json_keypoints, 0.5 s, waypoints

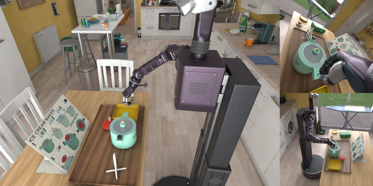R 398 -259 229, 0 -2 -100, 62 78 -1, 20, tips 12 23 104, 20 56 105, 5 55 105, -9 36 47, -18 35 43. Base. Camera 164 677 956, 14 -82 -56, -99 -16 -2
{"arm": {"points": [397.6, -257.1, 349.5, 385.3, -274.7, 229.7, 410.2, -243.5, 229.2], "thumb": [11.7, 23.1, 104.1], "index": [20.2, 56.3, 105.1], "middle": [4.8, 55.1, 104.9], "ring": [-8.9, 35.9, 46.9], "little": [-18.5, 35.4, 42.7]}, "base": [0.0, 0.0, 0.000]}

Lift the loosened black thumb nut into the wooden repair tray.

{"arm": {"points": [375.2, -260.2, 351.1, 362.7, -263.0, 231.2, 387.0, -258.6, 231.1], "thumb": [12.1, 34.3, 101.1], "index": [19.5, 51.2, 103.9], "middle": [4.7, 50.0, 102.9], "ring": [-9.1, 36.1, 46.5], "little": [-18.1, 35.5, 42.8]}, "base": [0.1, 0.0, 0.000]}
